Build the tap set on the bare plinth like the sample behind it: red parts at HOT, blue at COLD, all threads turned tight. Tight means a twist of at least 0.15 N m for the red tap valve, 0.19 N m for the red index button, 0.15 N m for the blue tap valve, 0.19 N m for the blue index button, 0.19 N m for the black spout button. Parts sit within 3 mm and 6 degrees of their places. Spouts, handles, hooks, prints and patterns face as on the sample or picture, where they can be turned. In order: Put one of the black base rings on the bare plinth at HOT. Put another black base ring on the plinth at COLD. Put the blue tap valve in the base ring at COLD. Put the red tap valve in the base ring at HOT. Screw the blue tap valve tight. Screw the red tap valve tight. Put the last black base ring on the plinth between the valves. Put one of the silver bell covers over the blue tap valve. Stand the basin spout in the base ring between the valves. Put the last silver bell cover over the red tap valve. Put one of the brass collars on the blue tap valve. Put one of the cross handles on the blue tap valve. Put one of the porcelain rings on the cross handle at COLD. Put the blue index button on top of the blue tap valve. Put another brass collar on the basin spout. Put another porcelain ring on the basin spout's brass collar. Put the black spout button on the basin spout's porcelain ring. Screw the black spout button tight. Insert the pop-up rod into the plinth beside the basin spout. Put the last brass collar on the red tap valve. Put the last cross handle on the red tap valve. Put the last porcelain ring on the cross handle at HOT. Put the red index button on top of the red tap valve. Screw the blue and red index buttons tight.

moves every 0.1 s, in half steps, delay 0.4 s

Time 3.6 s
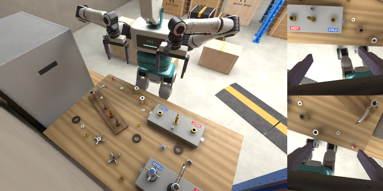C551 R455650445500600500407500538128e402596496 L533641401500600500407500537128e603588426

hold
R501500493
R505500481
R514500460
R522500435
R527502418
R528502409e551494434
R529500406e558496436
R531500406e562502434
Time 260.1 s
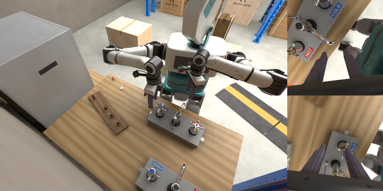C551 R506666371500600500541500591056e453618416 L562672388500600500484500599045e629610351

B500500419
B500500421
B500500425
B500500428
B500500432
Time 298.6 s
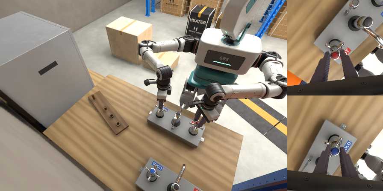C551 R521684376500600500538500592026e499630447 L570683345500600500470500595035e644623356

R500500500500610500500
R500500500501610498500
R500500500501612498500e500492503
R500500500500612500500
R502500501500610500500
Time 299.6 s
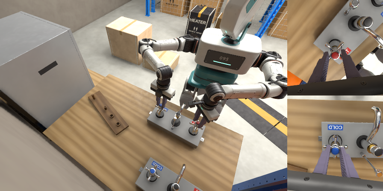C551 R521684376500600500562500421026e499627447 L570683345500600500470500595035e644623356

R500502500500610500500
R500502500500610500500
R500502500500600500500e502490501
R500502500500582500510
R500500500500548500509
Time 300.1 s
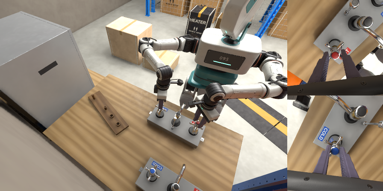C551 R521684376500600500463500407026e500625447 L570683345500600500469500595035e644623356

R500500500500518500500
hold
R500500500
hold
hold
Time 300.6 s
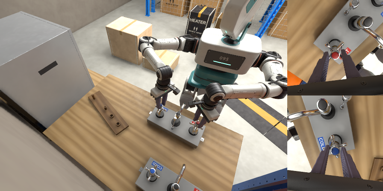C551 R521684376500600500417500444036e500624448 L570683345500600500469500595035e644623356

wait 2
R500500500500454500500 L500500500500458500500
R500500500500408500500 L500500500500416500500
R500500500500390500500 L500500500500398500500
R500500500500390500500 L500500500500392500500e502484504
R500500500500390500500 L500500500500390500500
R500500500500390500500e500500500 L500498500500390500500
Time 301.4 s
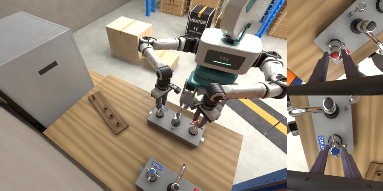C551 R521684376500600500440500420035e500625448 L570683345500600500442500582035e644622356

R500500500500388500500 L499500502500390500500
R500500500500388500500 L500500500500388500500
R500502500500390500500 L500500500500388500500
R500500500498390499500 L500500500500390500500
R500500500500390500500 L500500500500390500500
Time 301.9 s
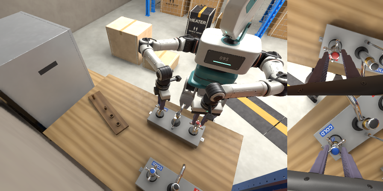C551 R521684376500600500539500408035e500626447 L570683345500600500400500493035e644619357

R500500500500390500500e500500500 L500500500500390500500
R500500500500388500500 L500500500499390502500
R500498500498388499500 L500500500500388500500
R500500500500390500500 L500500500500388500500
R500500500500390500500 L500500500500390500500
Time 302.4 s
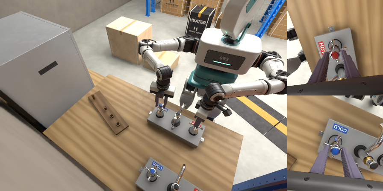C551 R521684376500600500599500487035e499628447 L570683345500600500456500410035e644617358

R500500500500388500500 L500500500500390500500
R500500500500390500500e499500502 L500498500500390500500e498482509
R500500500500390500500 L500500500500390500500
R500500500500388500500 L500500500500388500500
R500500500500388500500 L500500500500388500500
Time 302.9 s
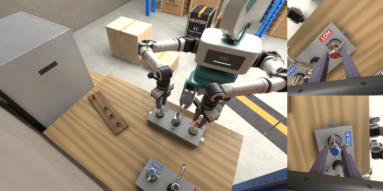C551 R521684376500600500569500572035e499629447 L570683345500600500546500411035e644615359

R500500500500390500500 L500500500500390500500
R500500500500390500500 L500500500500390500500
R500500500500398500484e500500500 L500500500500390500500
R500500500500436500500 L500500500500396500500
R500500500 L500500500501408498483
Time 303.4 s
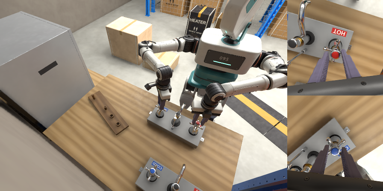C551 R521684376500600500472500596035e499630446 L570683345500600500600500496035e643611361

R500500500500496500500 L500500500501442498500
L500500500500478500500
L500500500
hold
R500500500500502500490
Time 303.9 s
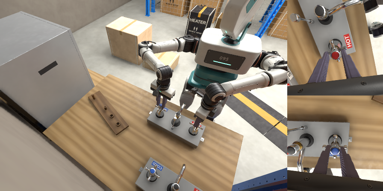C551 R521684376500600500423500564026e499631446 L570683345500600500563500577035e642608363

hold
R500500500500500500500
L500500500500500500490
hold
hold
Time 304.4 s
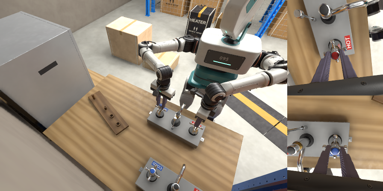C551 R521684376500600500423500564026e499631446 L570683345500600500560500580026e642607363

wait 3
R500500500500546500500 L500500500500536500500e499500502
R500500500500592500500 L500500500500574500500
R500502500500608500500 L500500500500594500500
R500502500500610500500e500490503 L500500500500604500500
R499502502500610500500 L500500500500610500500
R499502502500610500500 L498500499500612500500
R499502502500612500500 L498500499500610500500
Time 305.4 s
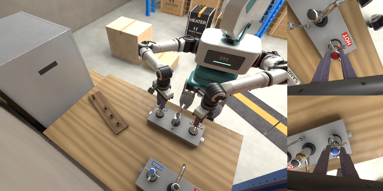C551 R521684376500600500467500594026e499631446 L570683345500600500589500546026e643608362

R500502500500612500500 L498500499500610500500
R500502500501610498500 L498500499500610500500
R499502502501610498500 L498500499500612500500
R499502502500612500500e500490503 L498500499500612500500
R499502502500612500500 L498500499500610500500
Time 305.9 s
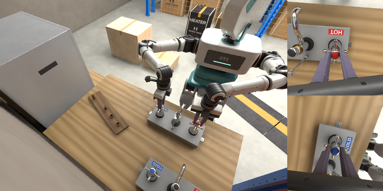C551 R521684376500600500565500576026e499629447 L570683345500600500585500447026e643613360

R499502502501610498500 L497500500502610501500
R499502502501610498500 L497500500502610501500
R502502501500612500500 L497500500502610501500e501504498
R502502501500612500500 L497500500500612500500
R502502501501610498500e502490501 L497500500500612500500
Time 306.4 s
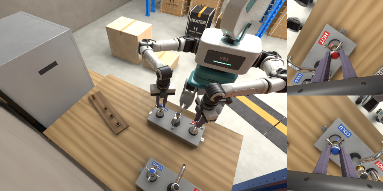C551 R521684376500600500599500483026e499628447 L570683345501600500497500400026e644617358

R502502501501610498500 L499500502502610501500
R502502501501610498500 L499500502502610501500
R500502500501612498500 L499500502500612500500
R500502500501612498500 L499500502500612500500
R500502500500610500500 L499500502500612500500
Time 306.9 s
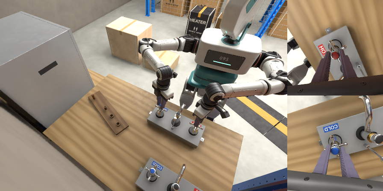C551 R521684376500600500544500410026e499626447 L570683345501600499417500444026e644618358

R500502500500610500500e502488501 L499500502500610500500
R500502500501602498510 L499500502500608500500
R500502500501564498509 L499500502500600500500
R500502500500524500500 L500500500500584500510
L500500500500550500509
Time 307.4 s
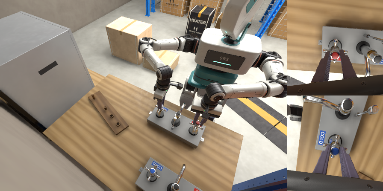C551 R521684376500600500445500416026e500625448 L570683345500600500410500543026e644621357

R500500500 L500500500500518500500
hold
L500500500500500500500
hold
hold
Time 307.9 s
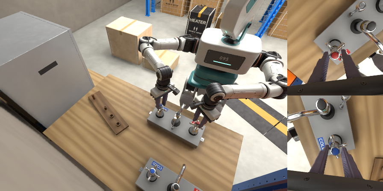C551 R521684376500600500417500444035e500624448 L570683345500600500459500591036e644623356

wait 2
R500500500500454500500 L500500500500460500500
R500500500500408500500 L500500500500418500500
R500500500500390500500 L500500500500398500500
R500500500500390500500 L500500500500392500500e499488504
R500500500500390500500e500502500 L500500500500390500500
R500500500500388500500 L500500500500388500500
R500498500500388500500 L500500500502388501500
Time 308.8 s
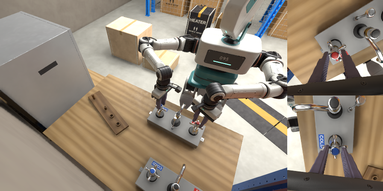C551 R521684376500600500449500414035e500625448 L570683345500600500428500569035e644622356

R500500500500390500500 L500500500502390501500
R500500500497390500500 L500500500500390500500
R500500500497390500500 L500500500500390500500
R500500500500390500500e500500500 L500500500500388500500
R500500500500388500500 L500500500500388500500
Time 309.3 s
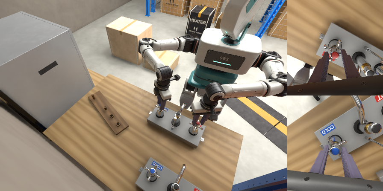C551 R521684376500600501549500413035e500627447 L570683345500600500404500473035e644619357

R500500500500388500500 L500500500500390500500e499482507
R500502500500390500500 L500500500500390500500
R500500500500390500500 L500500500500390500500
R500500500500390500500 L500500500500390500500
R500500500500388500500 L500498500500388500500
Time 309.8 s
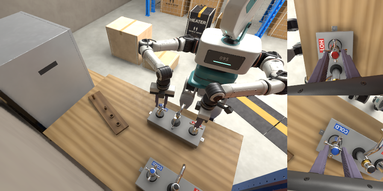C551 R521684376500600500600500498035e499628447 L570683345500600500475500403035e644616358

R500500500500388500500e500500500 L500500500500388500500
R500500500500390500500 L500500500500390500500
R500500500500390500500 L500500500500390500500
R500500500500390500500 L500500500500390500500
R500500500500390500500 L499500502500390500500
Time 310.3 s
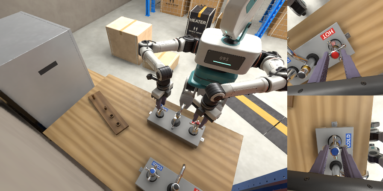C551 R521684376500600500552500586035e499630447 L570683345500600500571500430035e643613360

R500500500500390500500e500500500 L500500500498390499500
R500500500500398500483 L500500500500390500500
R500500500500436500500 L500500500500394500500e497480513
R500500500500476500500 L501500498500406500484
L500500500500444500500
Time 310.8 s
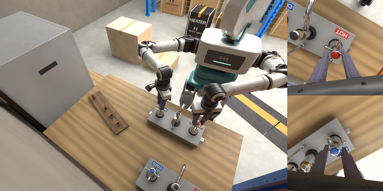C551 R521684376500600500462500593035e499631446 L570683345500600500599500516035e643611361

L500500500500480500500
L500500500
L500500500500500500500
hold
hold
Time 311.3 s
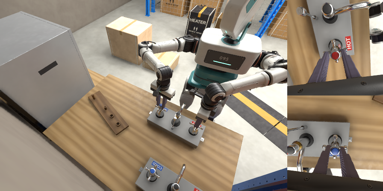C551 R521684376500600500423500563026e499631446 L570683345500600500552500585033e642606364

L500500500500500500490
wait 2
R500500500500546500500 L500500500500542500500
R500500500500592500500 L500500500500582500500
R500500500500608500500 L500500500500602500500
R500500500500610500500e500492503 L500500500500608500500
R499500502500612500500 L500500500500610500500
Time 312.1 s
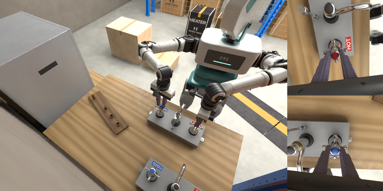C551 R521684376500600500425500567026e499631446 L570683345500600500555500584026e642607363

R499500502500612500500 L500500500500610500500
R499500502500610500500 L498500499500610500500
R499500502500610500500 L498500499500610500500
R499500502500612500500e500490503 L498500499500610500500
R499500502500612500500 L498500499500612500500
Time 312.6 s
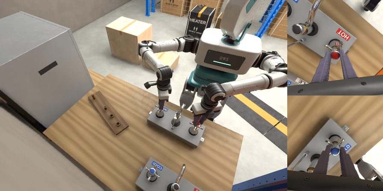C551 R521684376500600500508500600026e499630447 L570683345500600500599500511026e643611361

R499500502501610498500 L498500499500612500500
R499500502501610498500 L498500499500610500500
R500500503500610500500 L498500499500610500500e504506498
R500500503500612500500 L497500500500610500500
R500500503501612498500e502488501 L497500500502612501500
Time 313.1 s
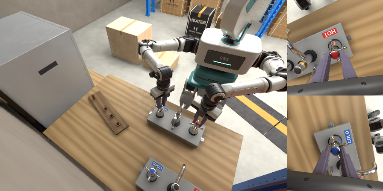C551 R521684376500600500594500534026e499628447 L570683345500600500551500414026e644615359

R500500503501610498500 L497500500502612501500
R502500501501610498500 L497500500502610501500
R502500501501610498500 L499500502500610500500
R502500501501610498500 L499500502500612500500
R502500501501612498500 L499500502500612500500
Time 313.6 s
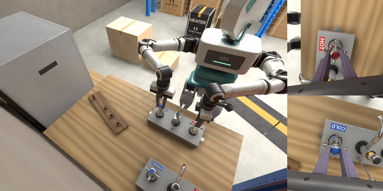C551 R521684376500600499577500436026e499627448 L570683345501600500451500413026e644618358

R502500501501612498500 L499500502502610501500
R502500501501610498500e503486500 L499500502502610501500
R502500501501610498500 L499500502500612500500
R500500500503602500510 L499500502500610500500
R500500500503564500509 L499500502500604500500
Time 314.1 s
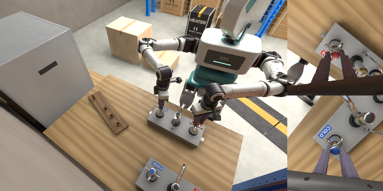C551 R521684376500600500483500401026e499626448 L570683345500600499400500498026e644621357

R500500500500524500500 L499500502500592500510
L500500500500558500509
R500500500 L500500500500522500500e502494501
hold
hold
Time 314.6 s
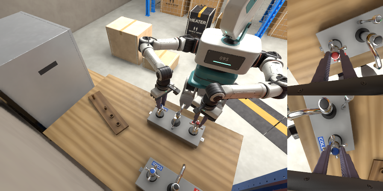C551 R521684376500600500418500443030e500624448 L570683345500600500444500583026e644623356

hold
hold
hold
hold
R500500500500454500500 L500500500500460500500
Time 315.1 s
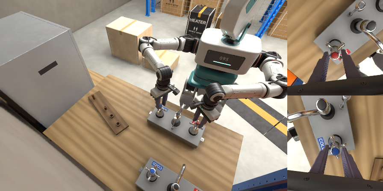C551 R521684376500600500417500444035e500624448 L570683345500600500459500591035e644622356

R500500500500408500500 L500500500500418500500
R500500500500392500500 L500500500500398500500
R499500502500390500500 L500500500500392500500
R500500500500388500500 L500500500500388500500
R500500500500390500500e500500500 L500500500500388500500
R500500500500390500500 L500500500500390500500
R500500500499388502500 L500500500500390500500
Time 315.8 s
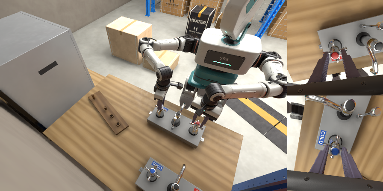C551 R521684376500600500478500402035e500626447 L570683345500600500410500543035e644621357

R500502500500388500500 L500500500500390500500
R500500500500390500500 L500500500499388502500e503484503
R500500500498390499500 L500500500499388502500
R500500500498390499500 L500500500502390501500
R500500500500390500500 L500500500502390501500
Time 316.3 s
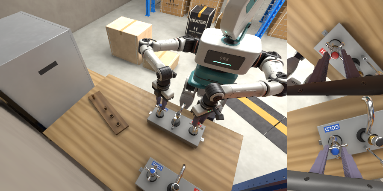C551 R521685376500600500566500425035e499627447 L570684345501600500412500453035e644620357

R500500500500388500500e500500500 L500500500500390500500
R500500500500388500500 L501500498500390500500
R500500500500390500500 L500500500500388500500
R500500500500390500500 L500500500500388500500
R500500500500390500500 L499500502500390500500e497480510
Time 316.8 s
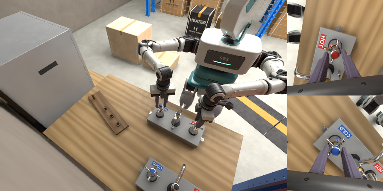C551 R521684376500600500598500519035e499629447 L570684345500600500496500400035e644617358

R500500500500390500500 L500500500500390500500
R500500500500388500500e500500500 L500498500500390500500
R500500500500388500500 L500500500500390500500
R500500500498390499500 L500500500500390500500
R500500500500390500500 L500500500500388500500
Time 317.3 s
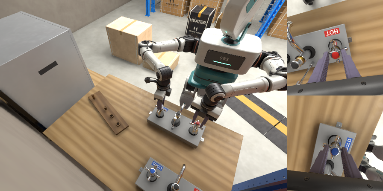C551 R521684376500600500534500594035e499630447 L570684345500600500584500446035e644613359

R500500500500398500483 L500500500500390500500
R500500500500436500500 L500500500501396498500
L500498500500406500483
R500500500500496500500 L500500500500442500500
L500500500500480500500
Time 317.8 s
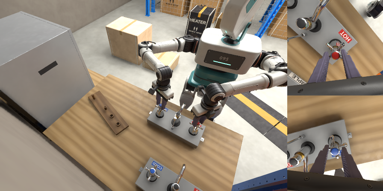C551 R521684376500600500430500571035e499631446 L570684345500600500584500555035e643609362

hold
hold
R500500500500500500490
hold
hold
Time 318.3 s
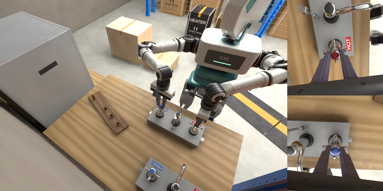C551 R521684376500600500423500563026e499632446 L570683345500600500551500586026e642607363

R500500500500546500500e500490503 L500500500500542500500
R500500500500594500500 L500500500500584500500
R500500500500610500500 L500500500500602500500
R500500500500610500500 L500500500500606500500
R499500502500610500500 L500500500500610500500
R499500502500612500500 L500500500500610500500
R499500502501612498500 L500502500500610500500
R499500502501610498500e500490503 L500502500500612500500
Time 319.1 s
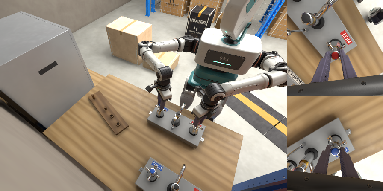C551 R521684376500600500487500599026e499630447 L570683345500600500595500532026e643610361

R499500502500610500500 L498502499501612498500
R499500502503612500500 L498502499501610498500
R499500502503612500500 L498502499500610500500e501506498
R499500502500610500500 L498502499499612502500
R499500502500610500500 L498502499499612502500
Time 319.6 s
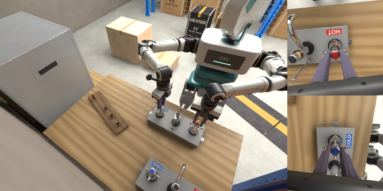C551 R521684376500600499579501561026e499629447 L570683345500600500575500434026e644614359

R500500503501612498500e500492503 L498502499500610500500
R500500503501612498500 L498502499500610500500
R502500501501610498500 L499502502500610500500
R502500501501610498500 L499502502500610500500
R502500501501612498500 L499502502500612500500
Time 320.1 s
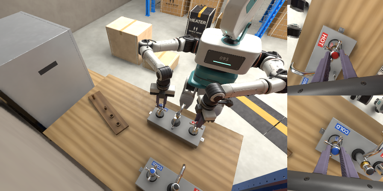C551 R521685376500600500596500473026e499628447 L570684345500600500491500400026e644616358

R502500501501612498500e502490501 L499502502502612501500
R502500501500610500500 L499502502502612501500
R500500500500610500500 L499502502500610500500
R500500500501610498500 L499502502500610500500
R500500500501610498500 L499502502500612500500
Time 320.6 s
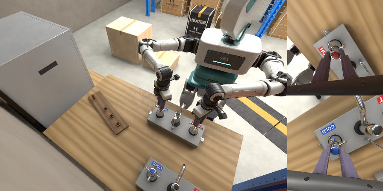C551 R521685376500600500524500403026e499627447 L570684345500600499410500457026e644619357

R500500500500602500510e502490501 L499502502500610500500
R500500500500566500509 L499502502500606500500
L500502500500594500510
L500502500500558500509
R500500500500500500500 L500502500500522500500
